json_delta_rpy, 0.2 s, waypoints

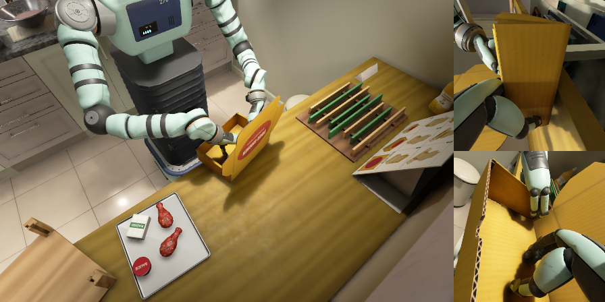R 564 -18 761, 8 0 -100, 46 89 4, 36, tips 13 14 105, 18 63 105, 3 63 105. L 574 112 772, 71 10 -69, -28 95 -16, 3, tips 14 -33 102, 18 -48 104, 3 -50 105. Base. Camera 940 -304 1445, -47 33 -82, 60 80 -3

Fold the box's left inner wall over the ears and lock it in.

{"right": {"position": {"x": 0.6, "y": -1.5, "z": -8.8}, "rotation": {"roll": 0.6, "pitch": -0.1, "yaw": 0.3}, "grip": 0.46, "thumb": {"thumb_x": -2.9, "thumb_y": -0.5, "thumb_z": 0.1}, "index": {"index_x": 0.0, "index_y": 2.5, "index_z": 0.0}, "middle": {"middle_x": 0.0, "middle_y": 3.1, "middle_z": 0.0}}, "left": {"position": {"x": 0.2, "y": -1.3, "z": 1.7}, "rotation": {"roll": -0.2, "pitch": 0.0, "yaw": 0.1}, "grip": 0.01, "thumb": {"thumb_x": 2.1, "thumb_y": -22.7, "thumb_z": -11.8}, "index": {"index_x": -0.5, "index_y": 10.1, "index_z": -4.0}, "middle": {"middle_x": 0.4, "middle_y": 12.4, "middle_z": -5.6}}, "base": {"forward": -0.6, "left": 0.9, "turn_left": 0.0}}
